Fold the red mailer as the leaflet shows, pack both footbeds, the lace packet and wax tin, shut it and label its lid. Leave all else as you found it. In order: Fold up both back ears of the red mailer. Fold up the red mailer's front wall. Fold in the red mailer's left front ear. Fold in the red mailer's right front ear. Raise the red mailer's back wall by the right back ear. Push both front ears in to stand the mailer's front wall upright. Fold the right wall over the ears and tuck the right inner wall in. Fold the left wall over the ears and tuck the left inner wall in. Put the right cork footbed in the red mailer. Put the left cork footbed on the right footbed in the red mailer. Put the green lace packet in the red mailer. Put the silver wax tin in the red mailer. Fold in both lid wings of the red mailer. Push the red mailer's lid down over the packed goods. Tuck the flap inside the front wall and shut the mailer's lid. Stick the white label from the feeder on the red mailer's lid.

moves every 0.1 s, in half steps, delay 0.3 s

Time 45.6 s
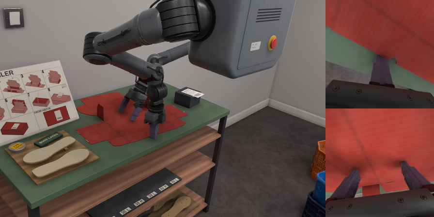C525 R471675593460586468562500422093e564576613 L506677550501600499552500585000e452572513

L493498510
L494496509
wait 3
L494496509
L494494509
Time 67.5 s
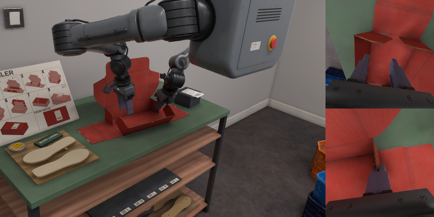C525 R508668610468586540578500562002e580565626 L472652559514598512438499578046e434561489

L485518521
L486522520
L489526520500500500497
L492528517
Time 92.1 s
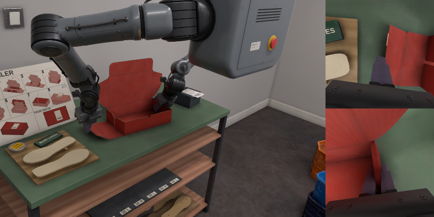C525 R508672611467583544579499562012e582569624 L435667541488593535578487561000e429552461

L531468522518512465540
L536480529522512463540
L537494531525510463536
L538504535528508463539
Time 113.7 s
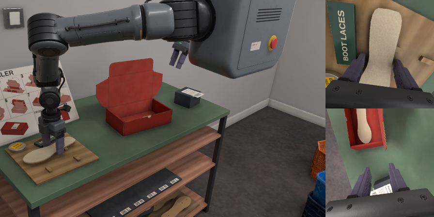C525 R526620631470593476438500578040e617537633 L410673507500600500583500444065e429551457

L500500500500500500497
hold
L500500500500500500497
hold
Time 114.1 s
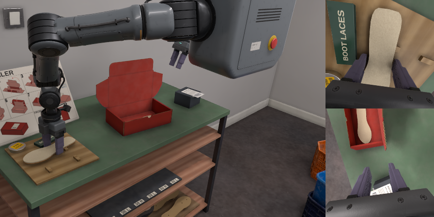C525 R526620631470593476438500578040e617537633 L411673507500600500583500444060e429551457

L500500500500500500497
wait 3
L500468500
L501436501
L507416507
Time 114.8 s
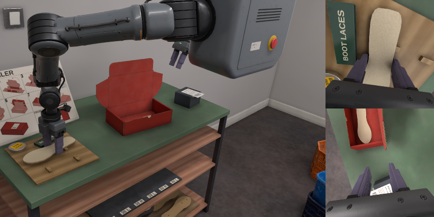C525 R526620631470593476438500578040e617537633 L411673507500600500583500444054e429551457

L523412520500502500500
L547436544500510500500
L568468562499518499500
L581490572499520499500e492496559
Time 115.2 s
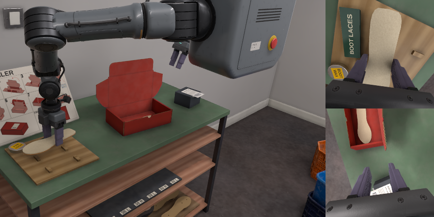C525 R526620631470593476438500578040e617537633 L411661507500600500583500444054e428545452

L582498573500518500500
L581500572500518500500
L582500570500518500500
L582500573500518500500
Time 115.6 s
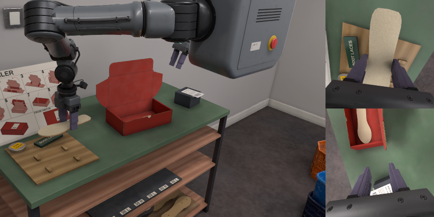C525 R526620632470593476438500578040e617537633 L425652519500600500576500435054e427542458

L581502572500516500500
L580500573501512499500
L580500573501508499500e522506589
L580500573500504500500e529506593
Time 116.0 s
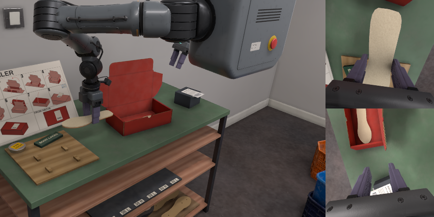C525 R526620631470593476438500578040e617537633 L443652535500600500566500425054e428545475

L578498574
L578500574
L577500573
L577500576
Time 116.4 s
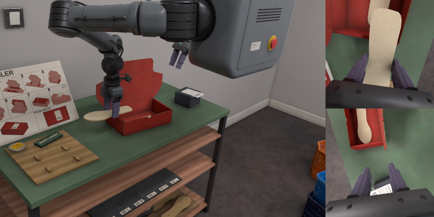C525 R526620631470593476438500578040e617537633 L461652552500600500561500421054e433547494

L577500576
L578500574
L573498569
L544498541
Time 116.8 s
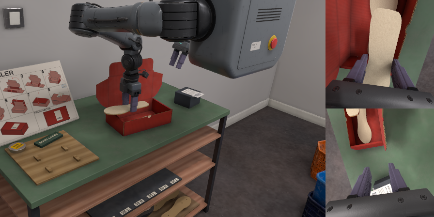C525 R526620631470593476438500578040e617537633 L479652569500600500561500421054e443550514

L513500513
hold
hold
L499538501
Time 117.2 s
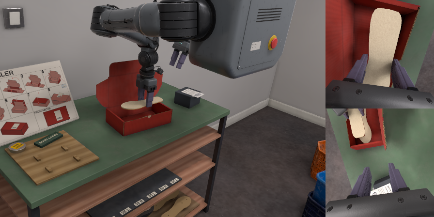C525 R526620632471593476438500578040e617537633 L494652583500600500561500421054e456552527

L499576501
L500586500
L500578500
L500558500
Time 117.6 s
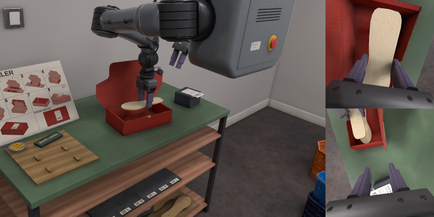C525 R526620632470593476438500578040e617537633 L493655583500600500561500421054e457554528

L500538500500500500515
L497518500
hold
hold
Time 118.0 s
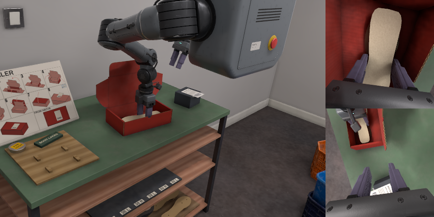C525 R526620631470593476438500578040e617537633 L493672583500600500561500421054e462564529

hold
hold
hold
L500500500
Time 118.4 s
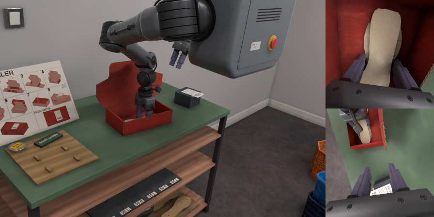C525 R526620631470593476438500578040e617537633 L493674583500600500561500421069e463565529

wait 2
L500454500
L497410497
L480400486
L466416469
L445448451
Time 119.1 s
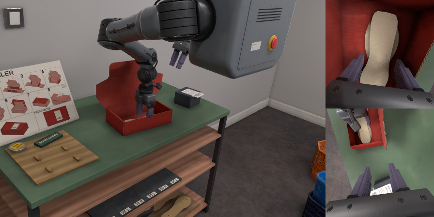C525 R526620631470593476438500578040e617537633 L493667583500600500561500421069e461563528

L428480437
L420494430
L419498428
L419502431
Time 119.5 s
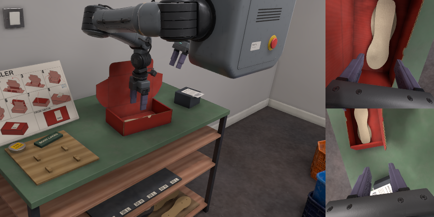C525 R526620632470593476438500578040e617537633 L483652575500600500561500421069e449552521

L416502434500500500497
L413500440500494500500
L412500444500488500500
L408500448500484500497
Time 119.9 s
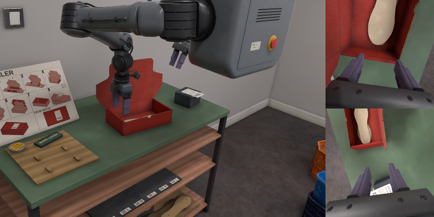C525 R526620631470593476438500578040e617537633 L465652559500600500561500421069e437549504

L406502452500482500493e483486441
L406504452500480500500
L404506452499480501500
L398512450499480501500
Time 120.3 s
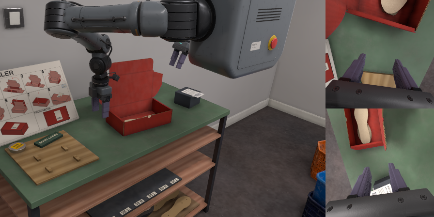C525 R526620631470593476438500578040e617537633 L445652547500600501569500427060e430546486

L395518450500480500500
L392524447500480500500
L395530450500480500500
L419548459500484500500
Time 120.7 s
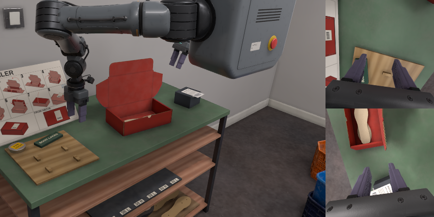C525 R526620632470593476438500578040e617537633 L423654536500600500579500439059e428545475

L446560475501490501500
L476544487
L494514497500498500500
hold
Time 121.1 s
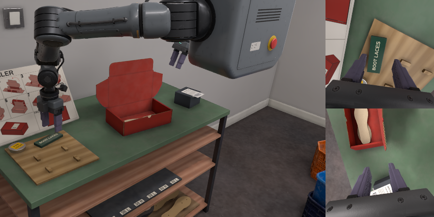C525 R526620631470593476438500578040e617537633 L402663526501600500587500450059e428549471

hold
L500518503499502501500
L499534504
L500536503
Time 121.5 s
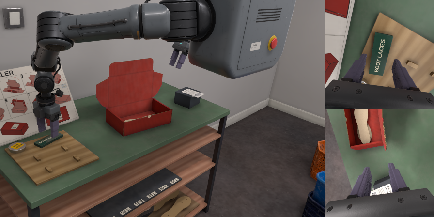C525 R526620631470593476438500578040e617537633 L400666525501600500587500451059e429552473

L499528501
L499516499
hold
hold
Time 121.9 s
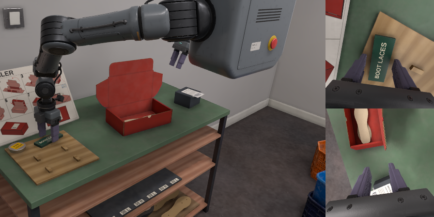C525 R526620632470593476438500578040e617537633 L400673525500600500587500451059e430555476

L500500500501500501497
L500500500501500501496
hold
hold
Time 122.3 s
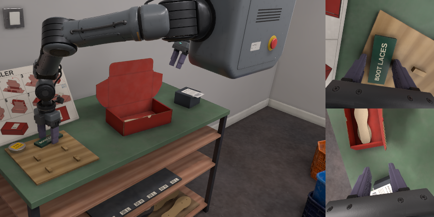C525 R526620631470593476438500578040e617537633 L400674525500600500587500451059e430557477

L501500501499500499497
hold
L500500500500500500497
hold
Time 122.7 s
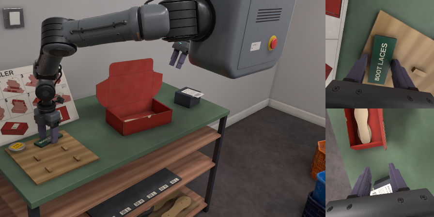C525 R526620631470593476438500578040e617537633 L400674525499600500587501451053e430557476

L500500500500500500497
hold
L500500500500500500497
hold
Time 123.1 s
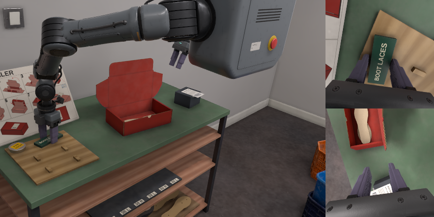C525 R526620631470593476438500578040e617537633 L400674525500600500587500451047e430557477

L500500500500500500497
hold
L499500501500500500497
hold
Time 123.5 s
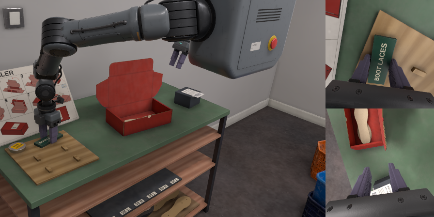C525 R526620631470593476438500578040e617537633 L400674525500600500587500451041e430557477

hold
hold
L501470499
L503438500
L506416503
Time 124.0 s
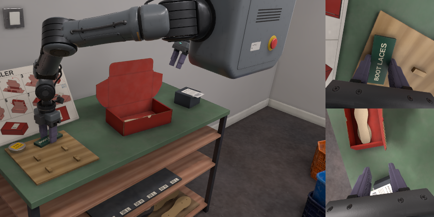C525 R526620631470593476438500578040e617537633 L400674526500600500587500451041e430557477

L518410507500502500500
L551430517500510500500e491456480
L582460528499520499500
L598484535499522499500
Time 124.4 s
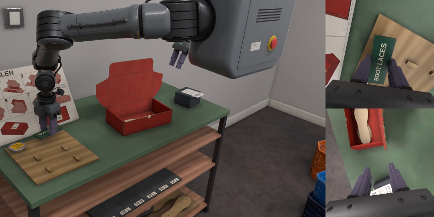C525 R526620631470593476438500578040e617537633 L401662526500600500587500451041e428550472

L599498536500522500500
L599502533500522500500
L601502535499522499500
L599500536499520499500
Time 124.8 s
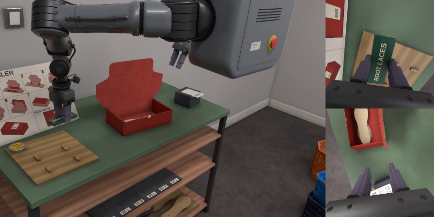C525 R526620632470593476438500578040e617537633 L417652531499600500580500440041e427543470

L596500539501520499500
L594500545501518499500e512504559
L591500550500514500500
L585500562500508500500
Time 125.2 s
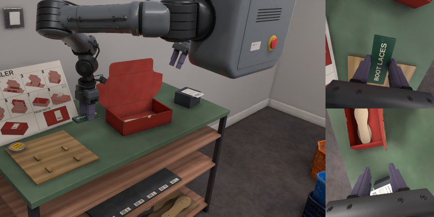C525 R526620631470593476438500578040e617537633 L439652539499600499569500428041e428545477

L581502566
L578502569
L577500570
L577500573
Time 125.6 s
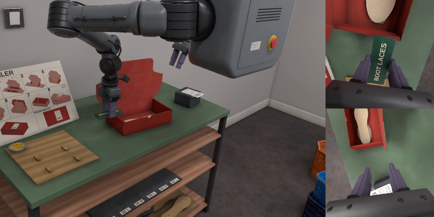C525 R526620632470593476438500578040e617537633 L459652551499600500561500421041e432547493

L577500573
L575500572
L575498572
L575500572
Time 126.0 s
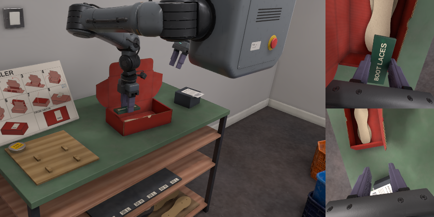C525 R526620631470593476438500578040e617537633 L477652566500600500561500421041e442550511

L571500567
L544500541
L513500513
hold
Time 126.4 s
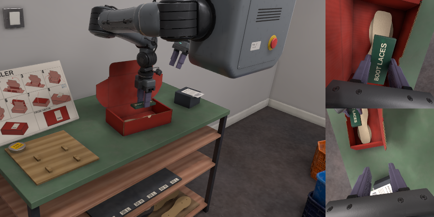C525 R526620631470593476438500578040e617537633 L494652583500600500561500421041e456553528

hold
L499534501
L497570500
L497580497
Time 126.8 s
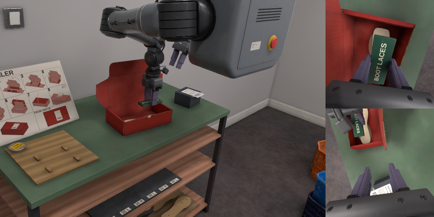C525 R526620631470593476438500578040e617537633 L499652588500600500561500421041e463554533

L497572500500498500500
L499554501
L500534500501500501515
L499516499
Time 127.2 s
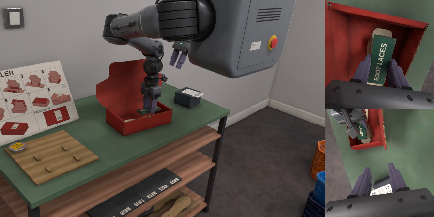C525 R526620631470593476438500578040e617537633 L499665588500600500561500421041e466560533

hold
L500504500
hold
hold
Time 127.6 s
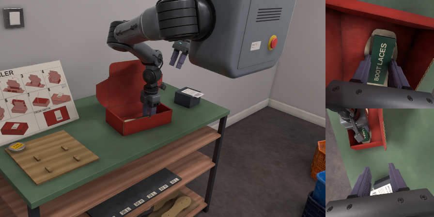C525 R526620631470593476438500578040e617537633 L499673588499600500562500421041e469565533

hold
hold
hold
hold
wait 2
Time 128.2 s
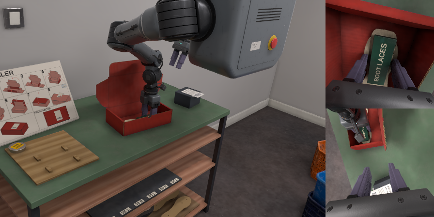C525 R526620631470593476438500578040e617537633 L499673588499600500562500421056e469565533

L500454500
L496410496
L476404485
L459422465
L440454447499500499500
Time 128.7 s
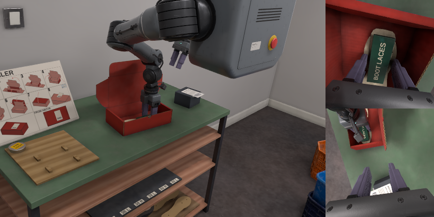C525 R526620631470593476438500578040e617537633 L499669588499600500562500421056e468563533

L427482434
L420496430
L422500431
L422500431
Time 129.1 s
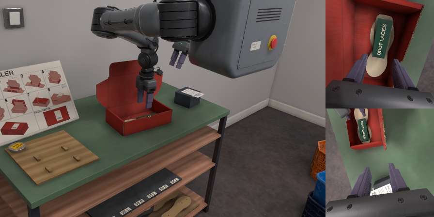C525 R526620632470593476438500578040e617537633 L490653581499600500562501421056e454553525

L420500433
L419502434e457480424
L418502435500498500507
L415498441
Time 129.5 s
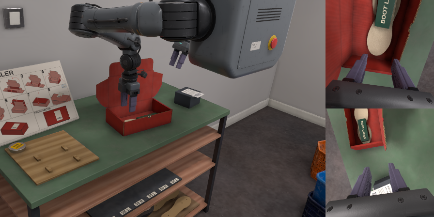C525 R526620631470593476438500578040e617537633 L473652565500600500562500421056e440550509

L413500445500498500512
L412500447
L409500447499498501517
L408500448500496500500
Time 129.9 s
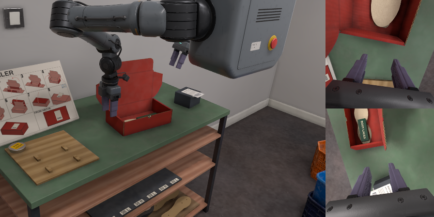C525 R526620631470593476438500578040e617537633 L454652551500600500562501422056e431546491

L411500448500496500505
L409502447
L408506448500498500500
L402510445500496500500
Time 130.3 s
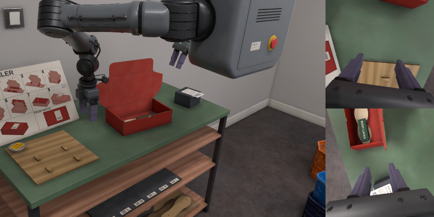C525 R526620631470593476438500578040e617537633 L434652539500600500564500423073e428544477

L398512441e498498476
L396514440500498500500e499500487
L396516440500496500500e501506493
L396518440
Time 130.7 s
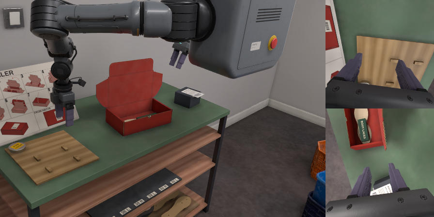C525 R526620631470593476438500578040e617537633 L413653527500600500565500424078e427543467

L401524444499498501500
L421544455
L447556471501498501500
L477540486
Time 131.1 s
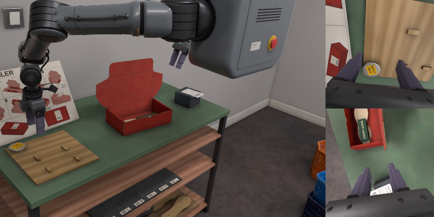C525 R526620631470593476438500578040e617537633 L389657513500600500567500426078e427544466

L494514497
hold
hold
hold
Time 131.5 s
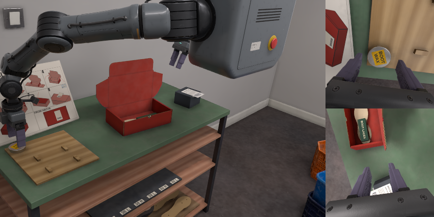C525 R526620632470593476438500578040e617537633 L377666506500600500568500427078e429553473

hold
L499518499
L497534500
L501538501
L501530501
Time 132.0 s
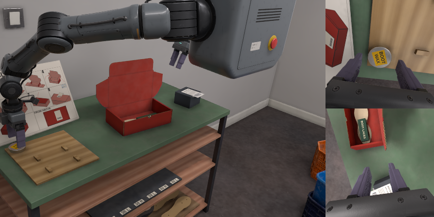C525 R526620631470593476438500578040e617537633 L377666506500600500568500427078e429553473

L500516500
L499504499
hold
L500500500500500500497
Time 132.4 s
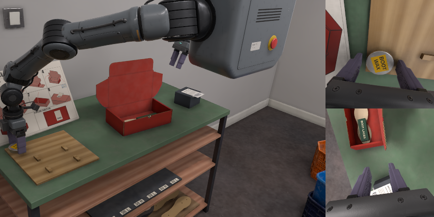C525 R526620632470593476438500578040e617537633 L377674506500600500568500427078e431559477

hold
hold
hold
L500500500500500500497
hold
